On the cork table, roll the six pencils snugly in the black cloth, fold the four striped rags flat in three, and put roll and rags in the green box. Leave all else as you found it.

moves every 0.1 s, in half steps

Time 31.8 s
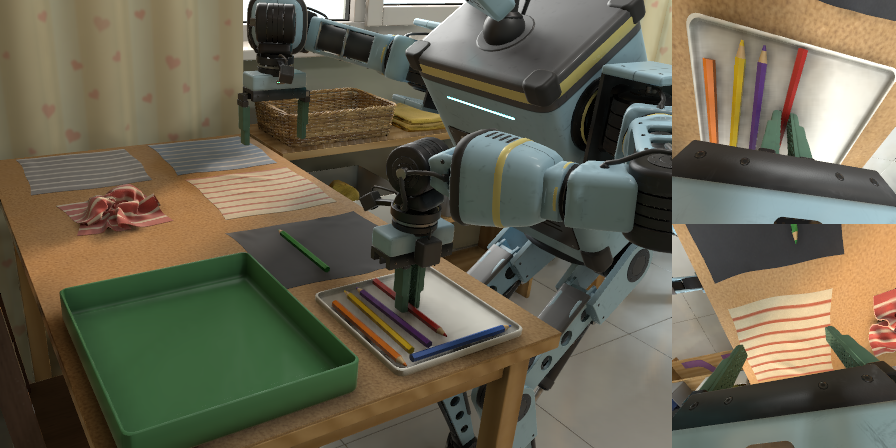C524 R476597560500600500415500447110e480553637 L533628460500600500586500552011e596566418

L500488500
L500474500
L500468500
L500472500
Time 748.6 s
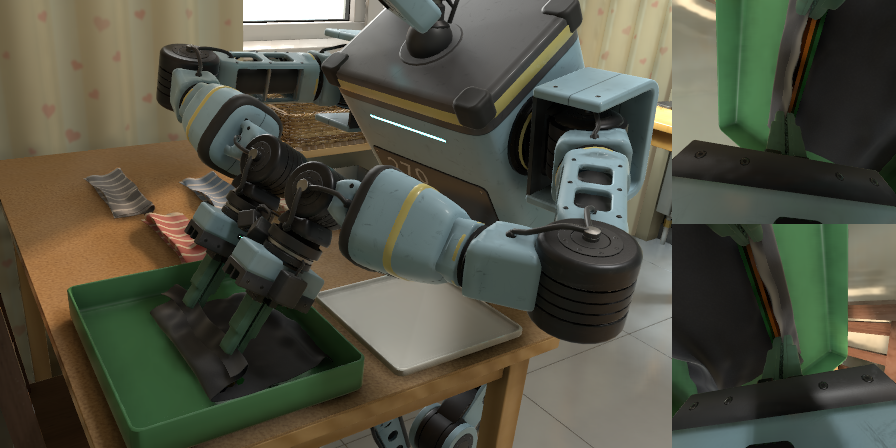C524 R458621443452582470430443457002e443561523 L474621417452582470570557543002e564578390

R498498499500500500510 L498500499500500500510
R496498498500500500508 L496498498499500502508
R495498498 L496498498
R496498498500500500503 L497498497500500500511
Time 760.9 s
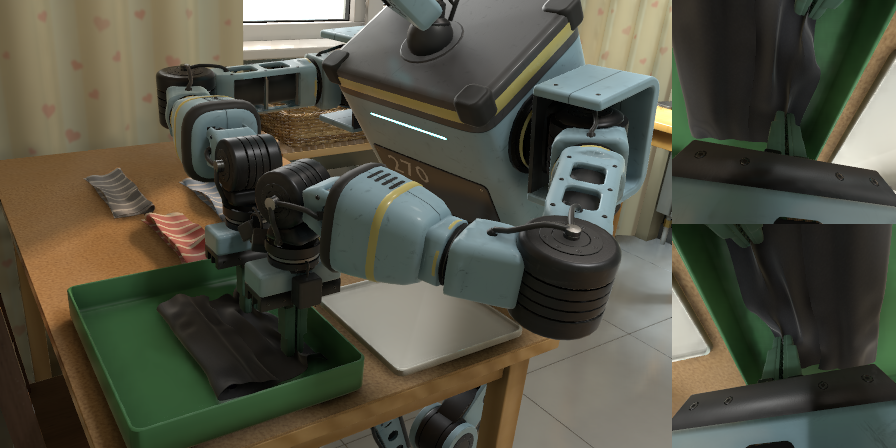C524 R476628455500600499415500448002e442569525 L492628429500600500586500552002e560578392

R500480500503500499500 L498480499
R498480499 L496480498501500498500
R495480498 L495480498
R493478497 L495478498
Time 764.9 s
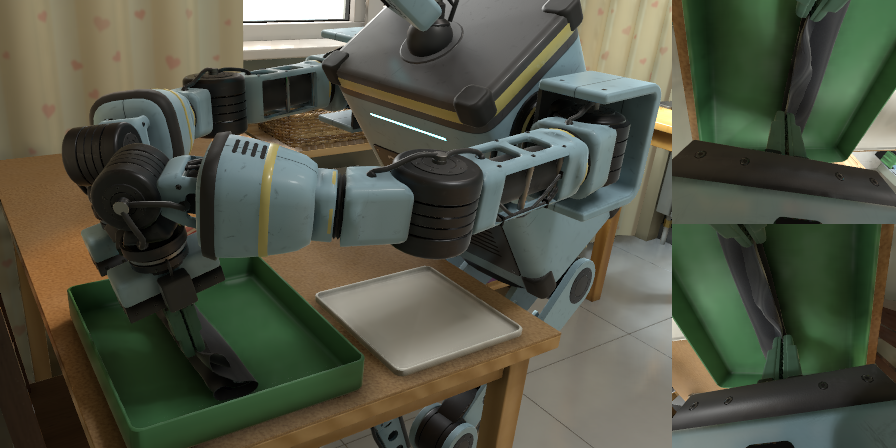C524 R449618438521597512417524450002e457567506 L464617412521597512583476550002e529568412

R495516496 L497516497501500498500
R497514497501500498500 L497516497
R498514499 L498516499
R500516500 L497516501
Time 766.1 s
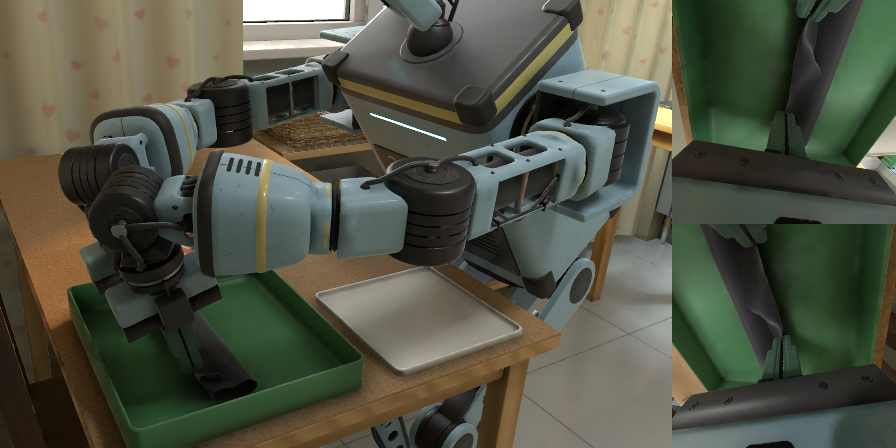C524 R448624438522597512417525450003e459570505 L463623411521597512583475550002e528571414

R498492499499500502508 L500494500500500500509
R500490500 L500492500499500502500
R500492500499500502507 L500494500498500504506
R500494500499500502500 L498496499498500504500
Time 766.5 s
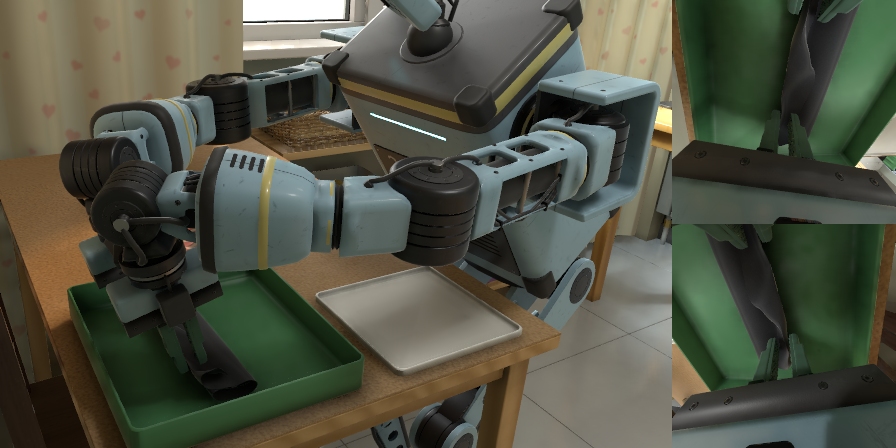C524 R448622437520597512417524449016e458569505 L463622412520597512583477550013e529570413

R498496499498500504508 L498496499498500504511
R496498498496500505500 L496496498496500505500
R497498497495500507508e485490513 L495498496494500508508
R496498498496500509500 L495498496494500508500
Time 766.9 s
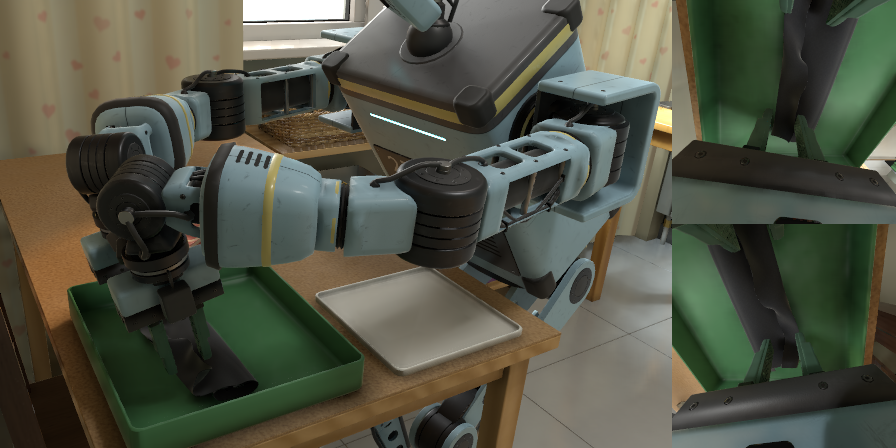C524 R447622437516598509416518449032e456568507 L463621411515598508584483551032e531570411

R495496498496500509510 L497498497497500507510e509492489
R497496497495500507500 L496496498497500507500
R496496498495500507511 L496496498497500507511
R496494498495500507500 L496494498495500507500
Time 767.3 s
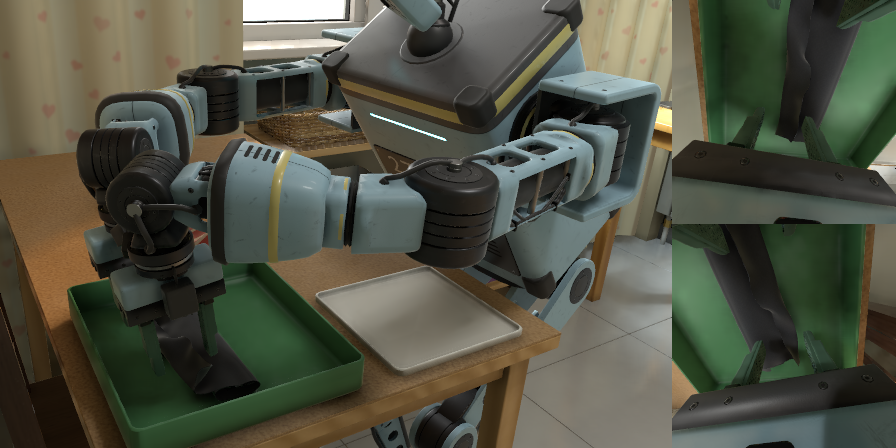C524 R446621437511599506415513448054e454567510 L462620411510599506585488551053e533569408

R496492498495500507509 L497494497495500507509
R496492498498500505500 L496494498497500507500
R496494498498500505503 L496494498498500505504
R499494497 L498494499498500504500
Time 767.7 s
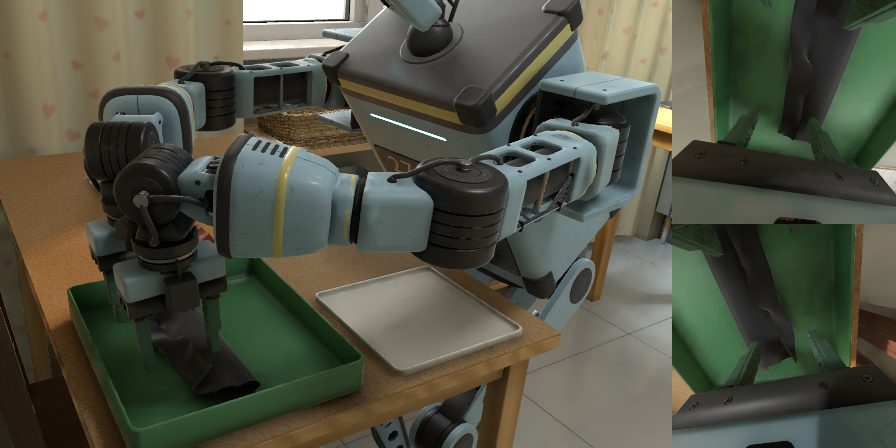C524 R446619436506600503415507448066e452565511 L461619410506600503586494551066e535568407

R498496499498500504500
L500498500499500502500
hold
hold
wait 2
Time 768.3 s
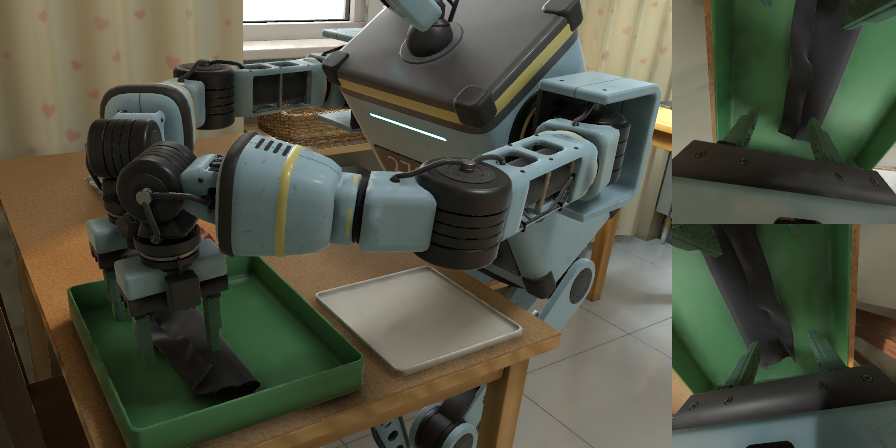C524 R445619436505600503415506448066e452565512 L461619410504600503586495551066e535568406

R499502508496500505500 L506502496496500505500
R500502515493500510500 L512502492493500510500
R497502516493502510500 L514504493493500510500
R497502512494500508500 L511504494493500510500
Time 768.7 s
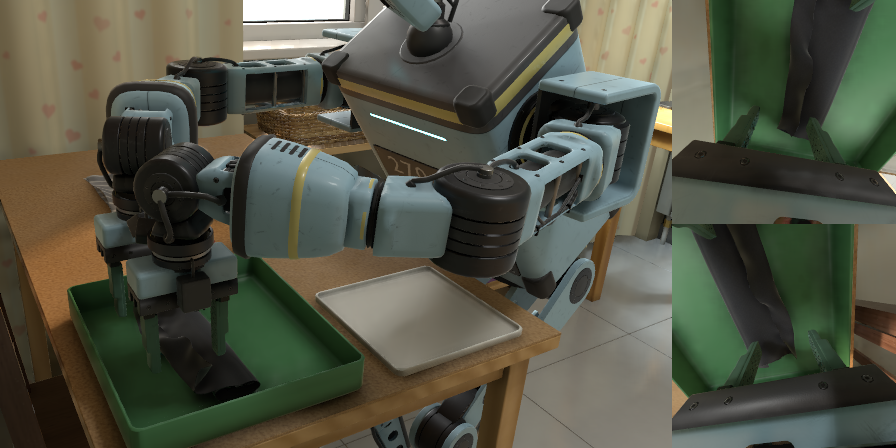C524 R445619438500600499415500448066e448565517 L463619409500600499586501551066e540568402

R495504511496500509500 L506504496496500509500
R498504505497500507500 L502504496497500507500
R497504501496500505500 L499504497498500505500
R495504498496500505497 L495504496498500505497
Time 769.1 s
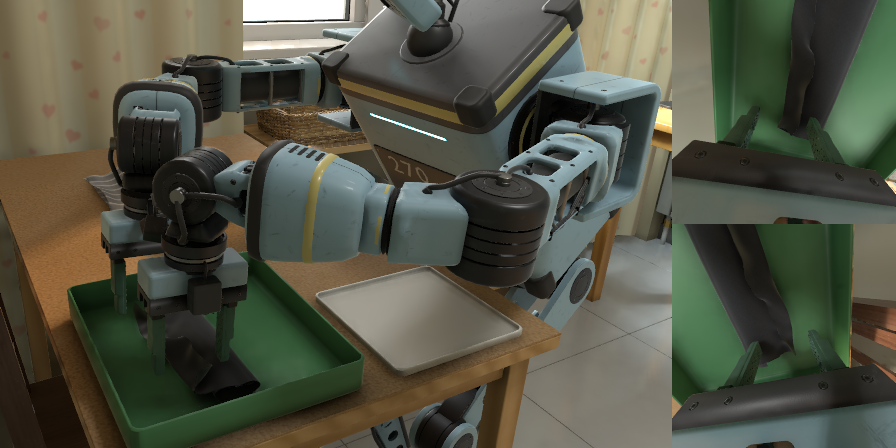C524 R445620440494600496415493448066e445565520 L464620408494600496586508551066e543569400

R491504496498500505500 L490504493
R488506493498500504500 L488506493497500503500
R488506493498500504500 L488506493
R490506493499500502495 L490506493498500504494
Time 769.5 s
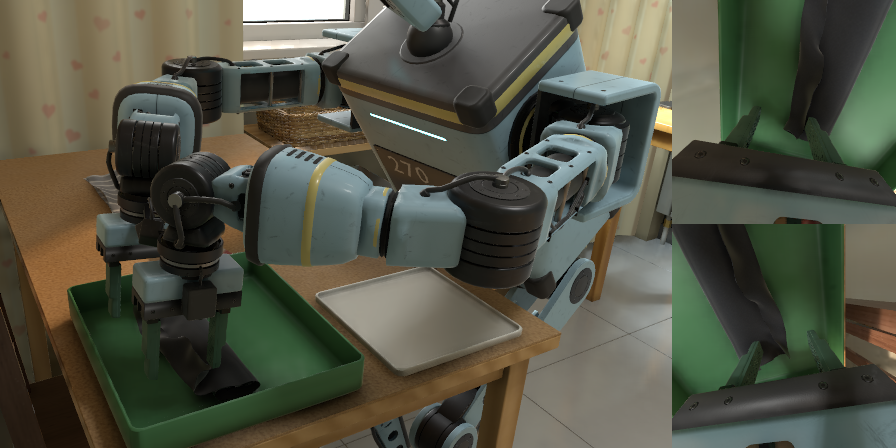C524 R442621439491599494415489448063e445565519 L462621407491599494585511551063e543569400

R490506493499500502500 L490508493
R490508493499500502495 L490508493499500502496
R488510493498500504500 L488508493499500502500
R486510492497500503496 L487510494498500504495
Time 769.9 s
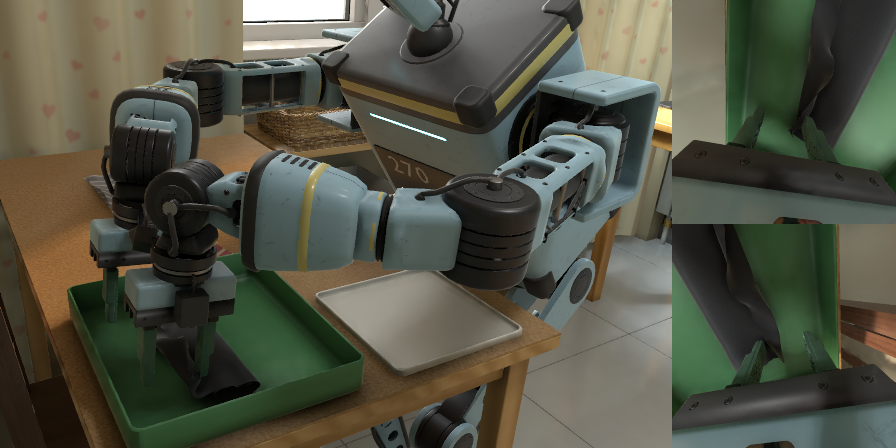C524 R440623437489599493415487448053e446566518 L459622405489599493585513551053e542570401

R488510493 L490512493
R490510493499500502494 L490510493497500503495
R490510493 L488508493
R490508493499500502495 L490508493499500502495
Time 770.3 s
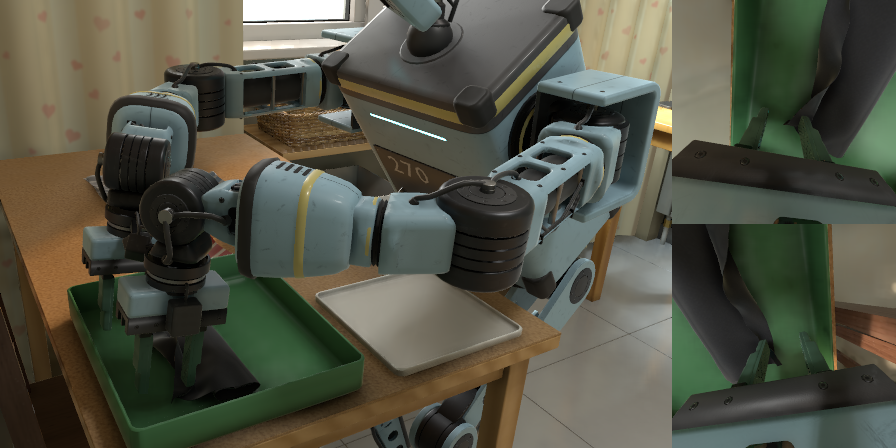C524 R438625436488599492416486448043e447567517 L457625404487599491585516551043e540571402

R490508493 L490508493
R492508494499500502500 L491506496500500500497
R493506497 L493504497
R495502498 L495504498499500502500
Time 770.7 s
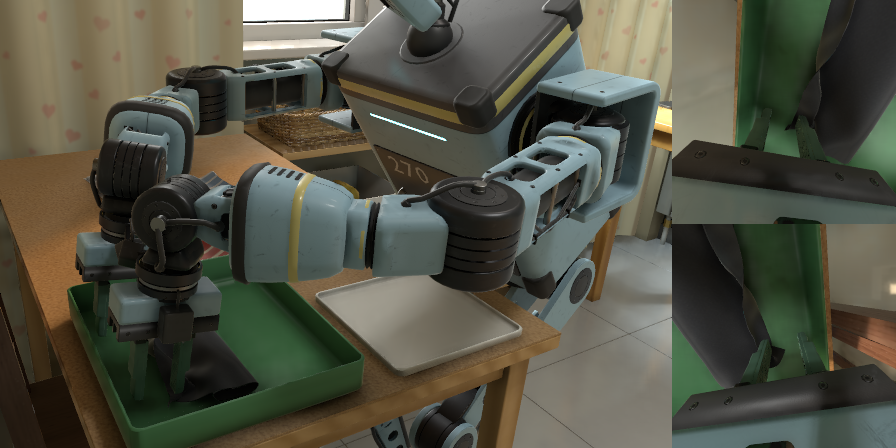C524 R436627434487599492416485448038e448568516 L455626403487599492585516551035e539572404

R496500498
R498500499500500500497
hold
hold
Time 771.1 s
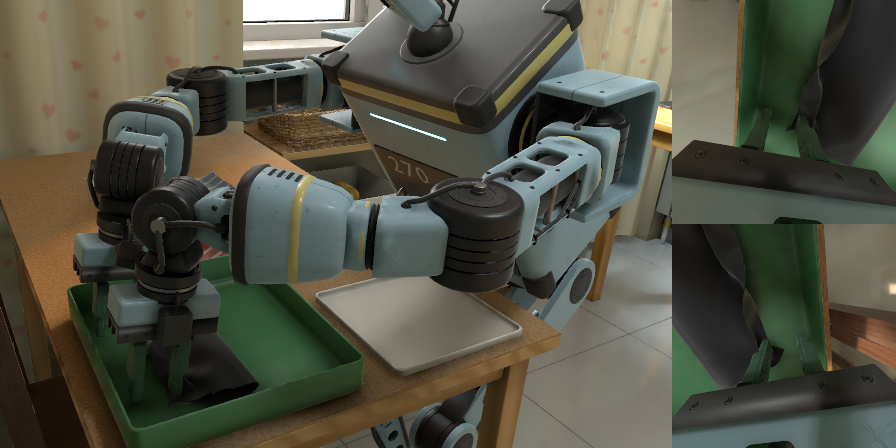C524 R435627434487599492416485448035e448568516 L454626403486599491585517551035e539572403

hold
hold
hold
R500502500499500502500 L501502498
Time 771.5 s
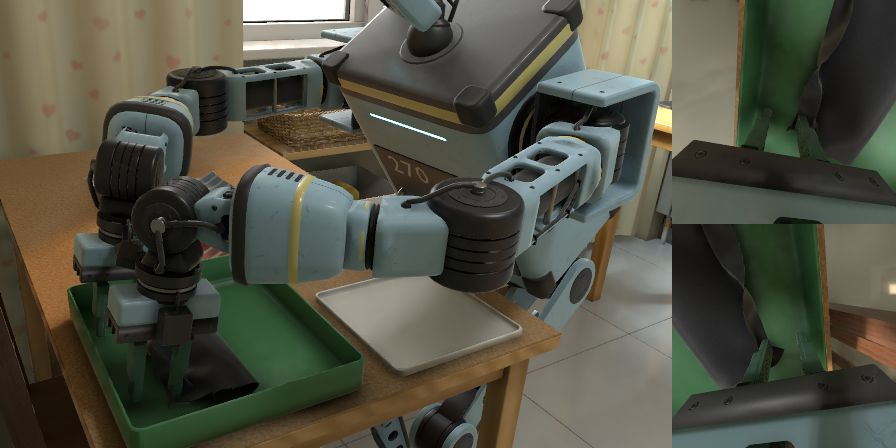C524 R435627434487599492416484448035e448568516 L454626403486599491585517551035e539572403

R500504500 L499504497499500502500
R500504500499500502500 L498504499
R498502499497500501496 L498504499499500502495
R496502498497500501500
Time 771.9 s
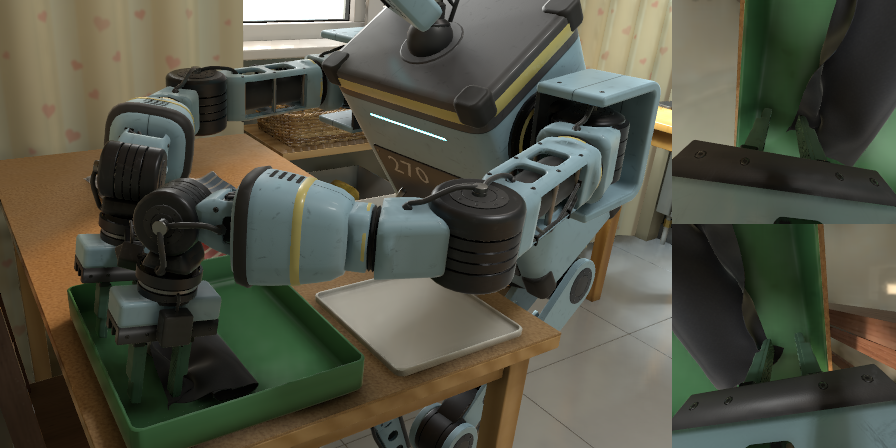C524 R435627434486598490416483449031e448569516 L454627402485598491584518551036e539573403

R497504497499500502495 L496504498497500501491
R495502496498500504500 L495504498
R495502496498500504496 L493506495498500504486
R493502497 L493506495
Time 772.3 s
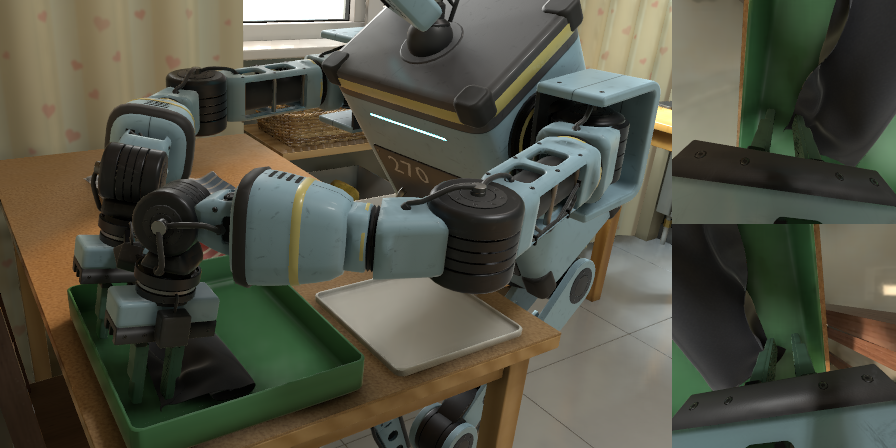C524 R434628433484598490416481449021e448569516 L453627402483598489584520550021e539573403

R493502495 L493504495499500502494
hold
R496502498 L496504498
hold
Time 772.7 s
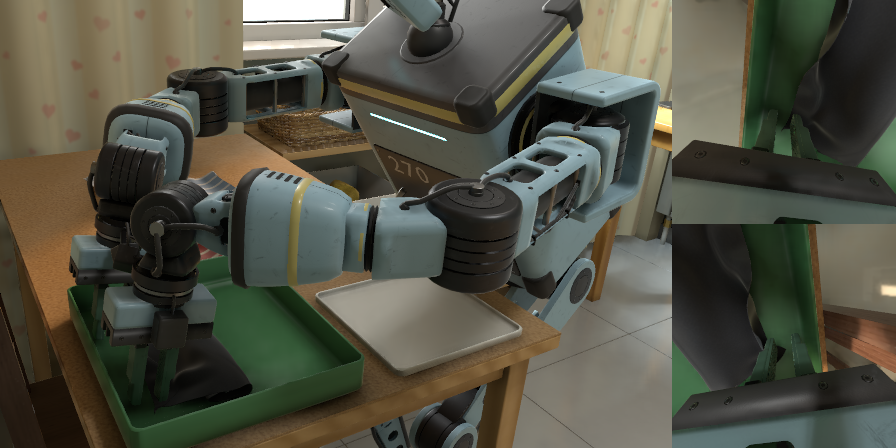C524 R433628433484598490416481449021e448569516 L453627401483598489584520550020e538573404

R498502499499500502497
Re499492502
hold
hold
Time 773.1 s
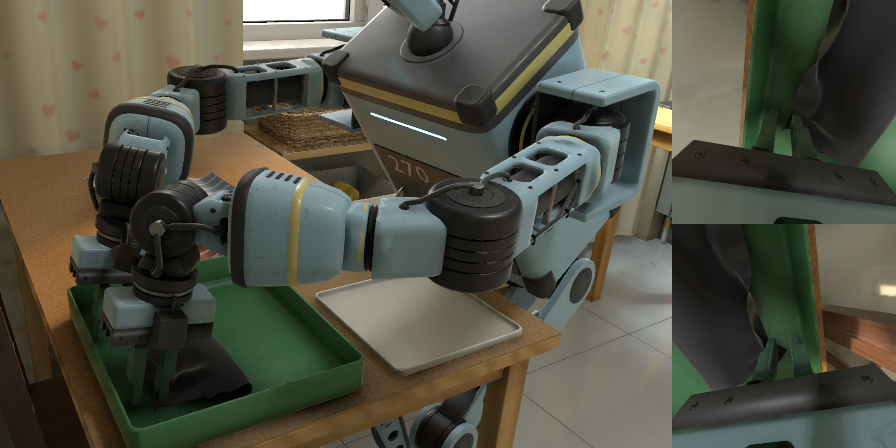C524 R433628433483598489416480449018e448568516 L452627401483598489584520550020e538573404

hold
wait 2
R498494499502500495500 L498496499502500496500
R497488497504500491503 L496490498505500493500
R499484497506500492500 L496484500506500492500
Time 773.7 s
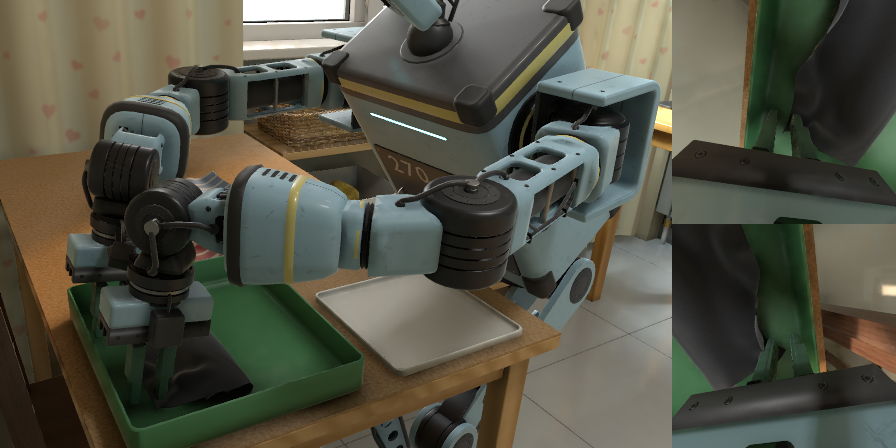C524 R433626433486599491416484449022e449568515 L452626401486599491585517551020e537572405

R500484500506500492500 L498484499506500492503
R500484500504500491500 L499484502506500492500
R500486500503500493506 L502486501503500493505
R505488502504500495500 L505486504502500495500
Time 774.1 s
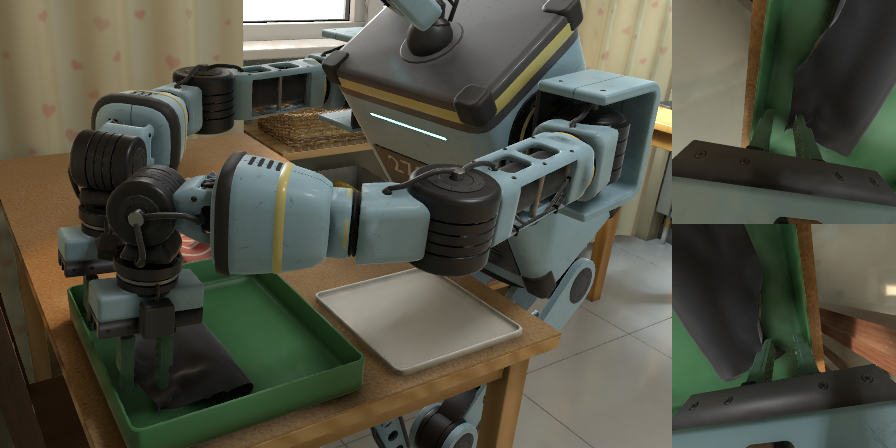C524 R433623433492600494415491448027e452567512 L452623401492599495585510551028e533570408

R510486507504500495507 L509486504502500495507
R516486509502500495500 L516486509502500495500e502486495
R520486513502500495507 L523488512502500495507
R524488515 L525488513503498497500
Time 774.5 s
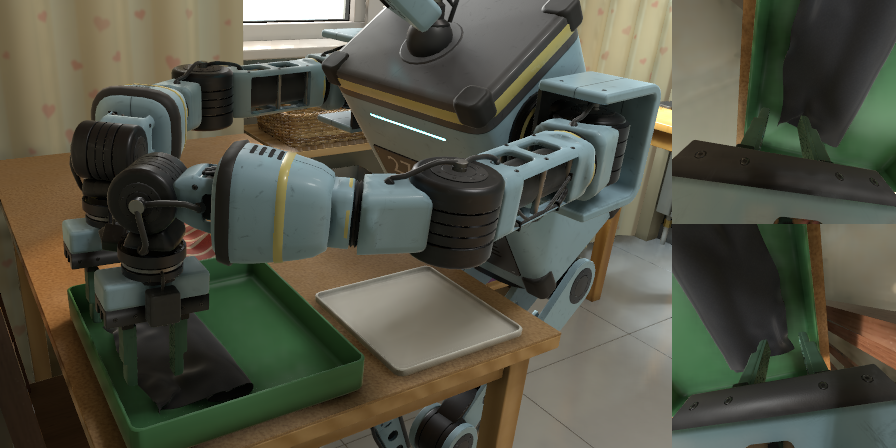C524 R435621434496600496415494448041e451566513 L455620403495600496586506551041e535568407

R524490515503500497504 L522488514503500497503
R519494511 L519492511502500496500
R512496507 L512496507
R507498505501500498500 L507498503
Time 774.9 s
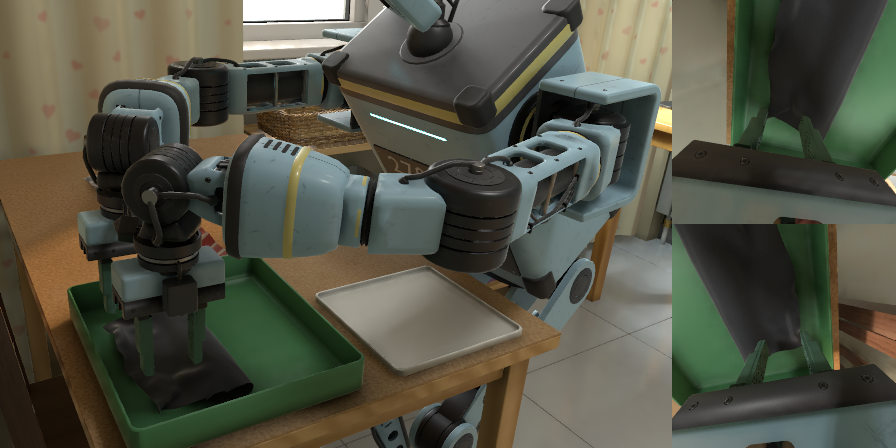C524 R440619437497600498415497448045e449565515 L459618405497600498585504552045e537567404

hold
hold
hold
R515500500501500498509 L509500510501500498510
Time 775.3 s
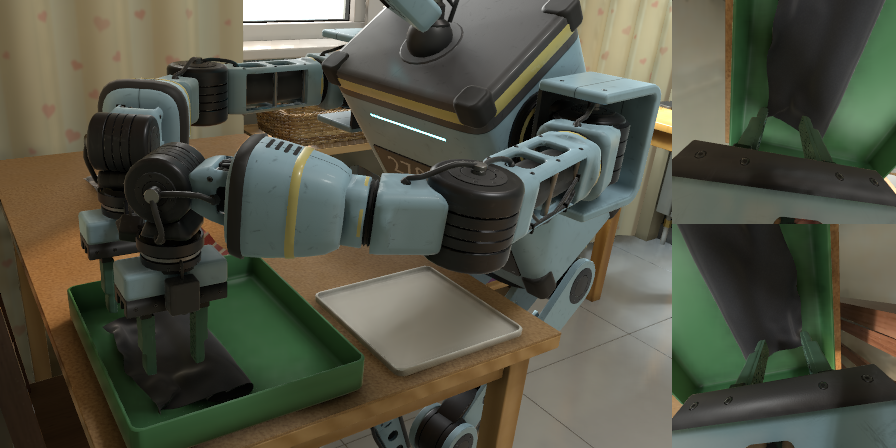C524 R441619437498600499415498448048e448565515 L460618406497600498586503552045e538567404

R528500501501500498517 L517500521501500498518
R532500501 L523500523501500498500
R529500504501500498506e498492505 L522500520501500498507
R526500505 L518502519
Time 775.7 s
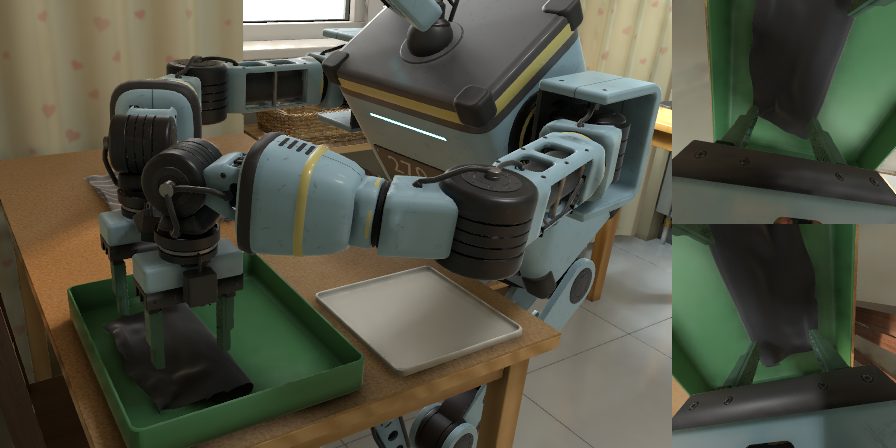C524 R447618438499600499415499448068e448564516 L464618410499600498586502552069e541568402

R524498504 L517502516503500499500
R522500505501500498500 L518502514
R516502507 L517502512
R516506509 L515506511
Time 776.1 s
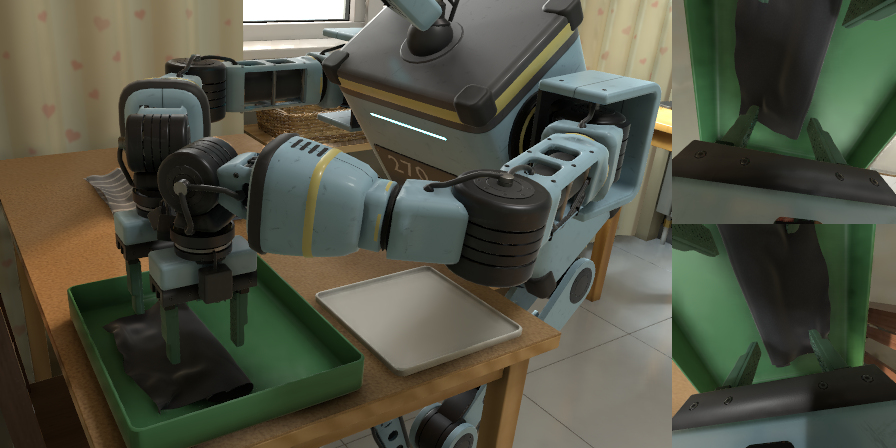C524 R452619439500600499415500448068e447564517 L468618413499600499586501552069e543569400

R516512509 L516510509
R513516506 L512516507
R509518504 L508518506
R503516503 L504516502
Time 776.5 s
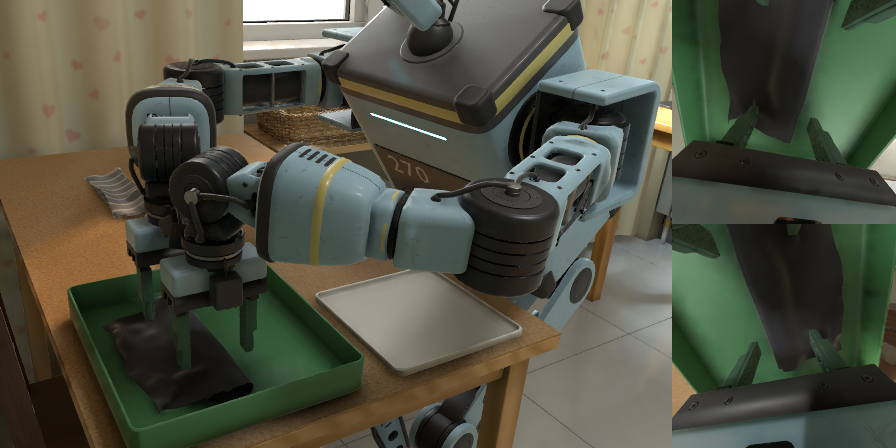C524 R454622441500600499415500448068e446566518 L470622415499600499586501552069e545570399

R499514502 L502514501
R500514500 L500514500
R501514498 L500516500e497502501
R500514500 L500514500e496496500
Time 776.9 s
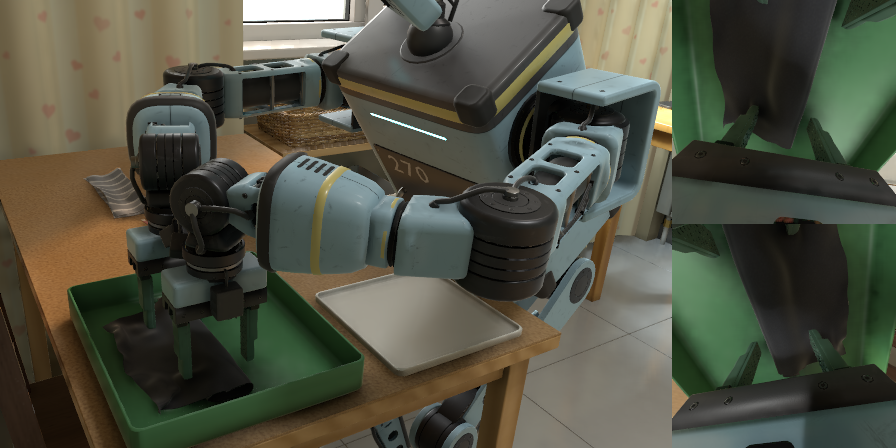C524 R454625440500600499415500448068e446568518 L470625415499600499586501552069e546572399

R500512500 L500510500
R500510500 L500510500
R500508500 L500508500
R500508500 L500508500
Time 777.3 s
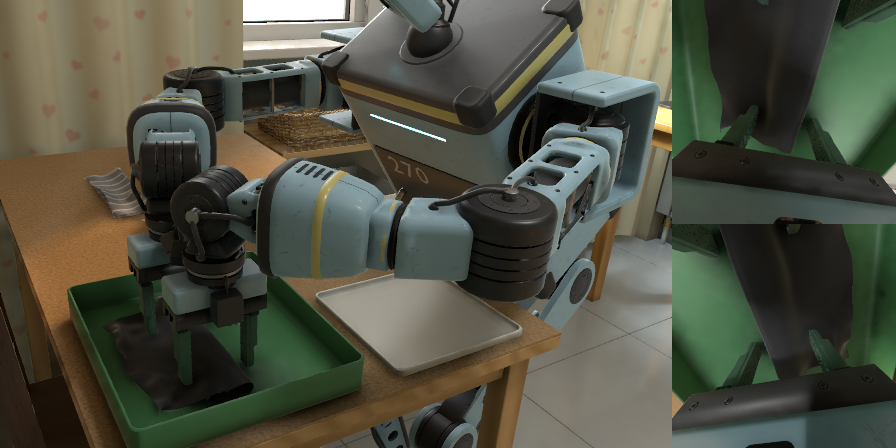C524 R454627441500600499415500448068e446569518 L470627415499600499586501552069e546572399

hold
R500502500 L500502500
hold
hold
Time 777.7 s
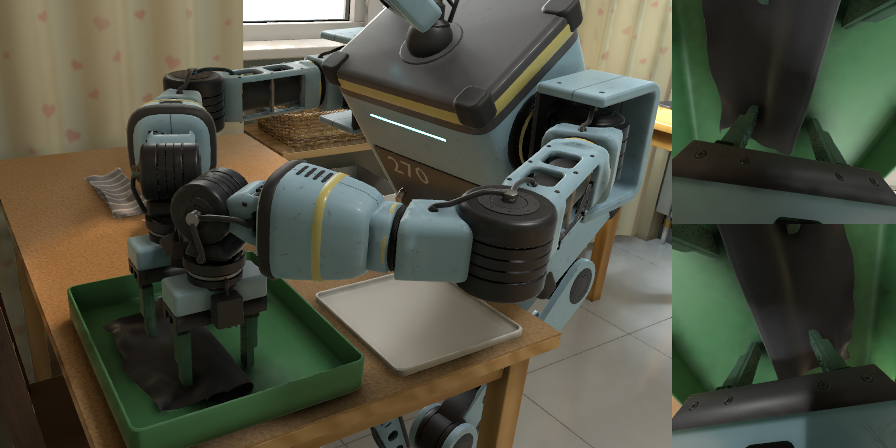C524 R454628441500600499415500448068e446570518 L470627415499600499586501552069e546572399

hold
R500500500500500500497 L500500500500500500497
R498500499 L498500499
R496500498 L496500498500500500497
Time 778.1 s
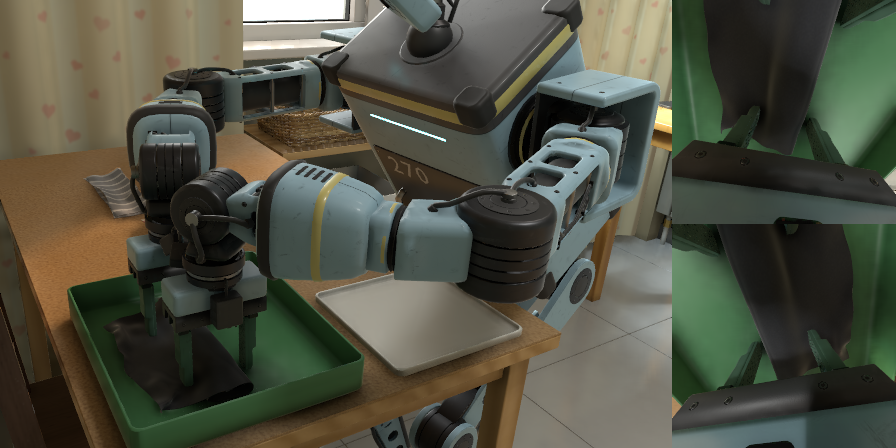C524 R454628441500600499415500448065e446570518 L470627415499600499586501552066e546572399

R499500497500500500497
L498500499500500500497
R500500500500500500497
L500500500500500500497
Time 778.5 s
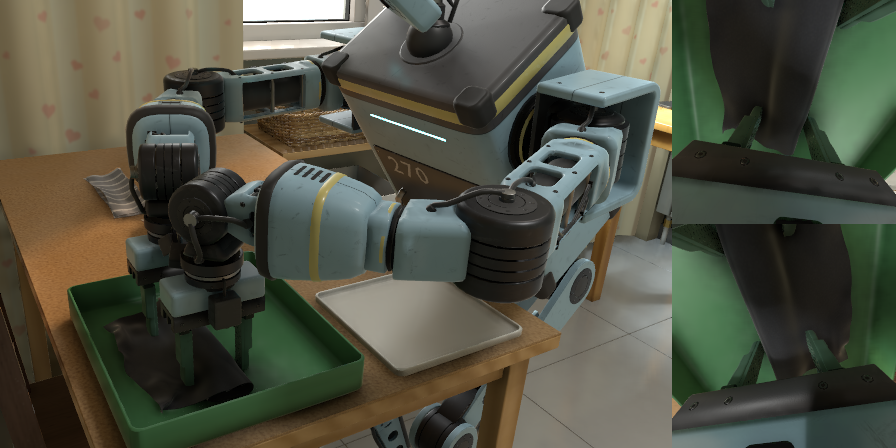C524 R454628440500600499415500448059e447570518 L470627415499600499586501552057e545572399

R500500500500500500497
L501500498500500500497
R500500500500500500497
L500500500500500500497
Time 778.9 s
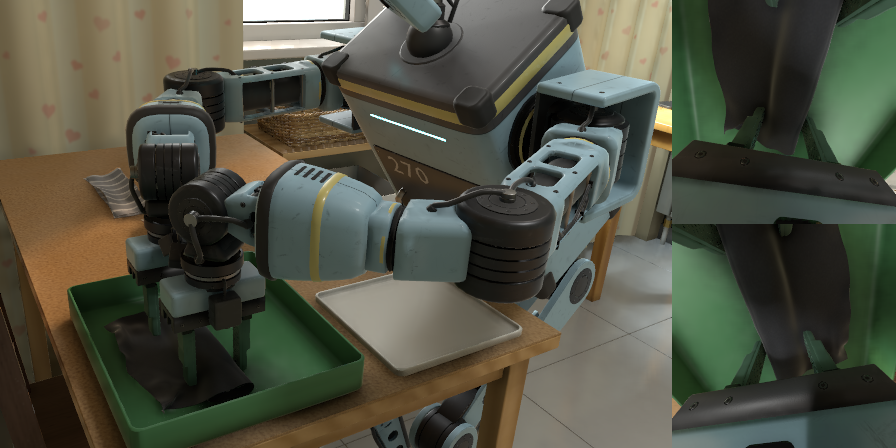C524 R454628440500600499415500448053e447570518 L470627415499600499586501552051e545572399

R500500500500500500497
L500500500500500500497
R500500500500500500497 L500500500
L500500500500500500497
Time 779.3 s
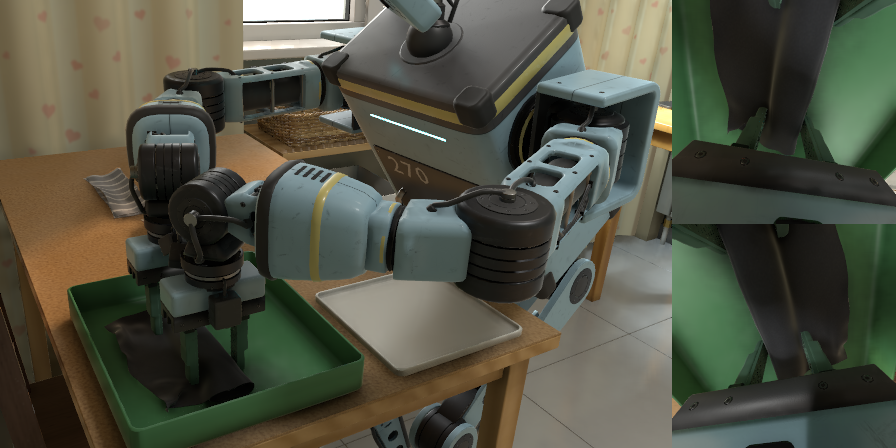C524 R454628440500600499415500448047e447570518 L470627415499600499586501552048e545572399

R500500500500500500497
L500500500500500500497
R500500500500500500497
hold
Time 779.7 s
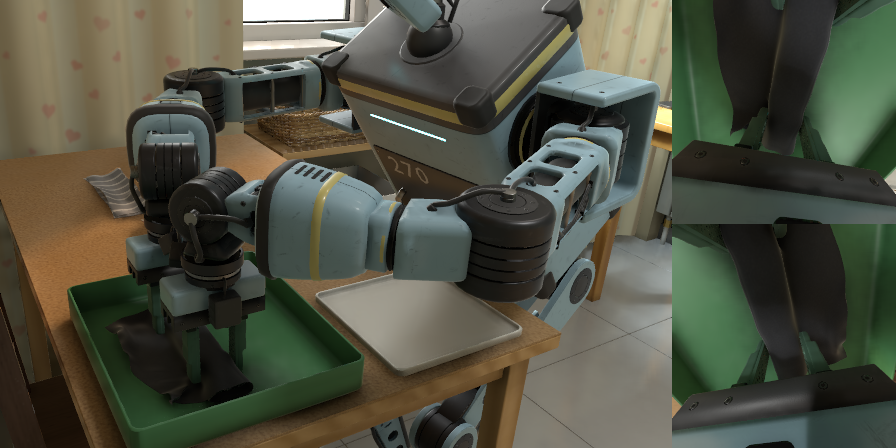C524 R454628440500600499415500448043e447570518 L470627415499600499586501552043e545572399

hold
L500502500
hold
hold
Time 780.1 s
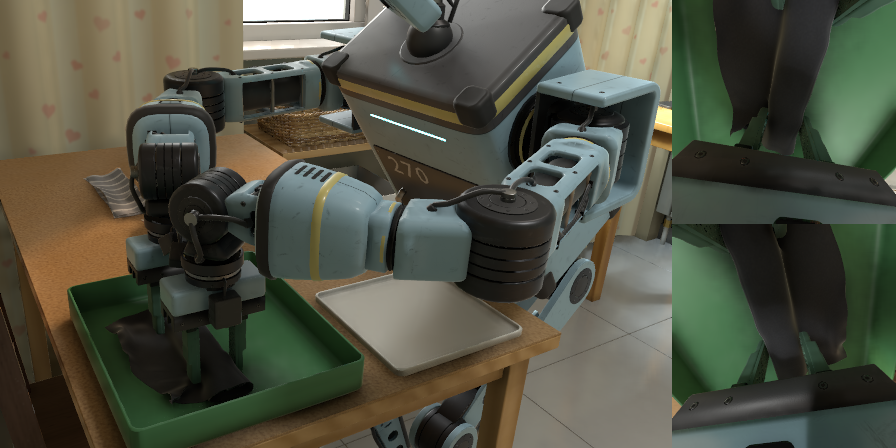C524 R454628440500600499415500448043e447570518 L470627415499600499586501552043e545572399

hold
hold
hold
hold
